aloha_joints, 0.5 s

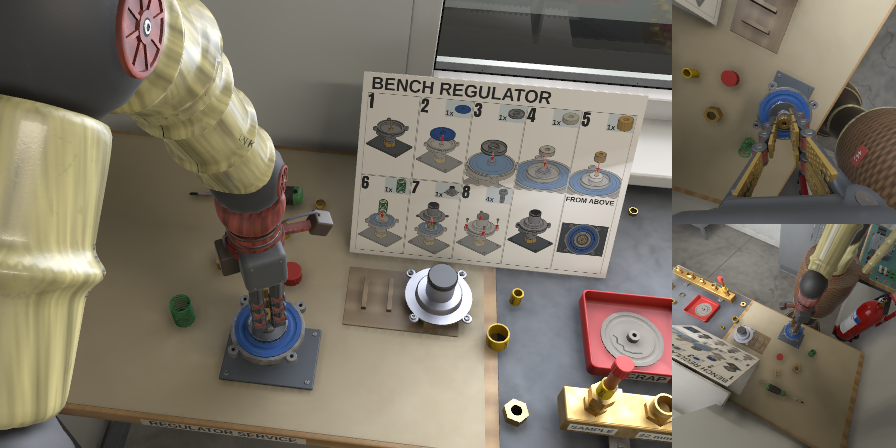R joints 8 2 41 110 1 26 -122, 444 -54 131, 1 0 -100, -91 -41 -1, 18. Torso joints 253. Camera -37 -179 950, 61 4 -79, 7 -100 1
[0.137, 0.030, 0.722, 1.925, 0.013, 0.456, -2.136, 0.14, 0.253]

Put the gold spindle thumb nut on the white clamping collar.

[0.137, 0.031, 0.720, 1.929, 0.011, 0.451, -0.975, 0.08, 0.253]
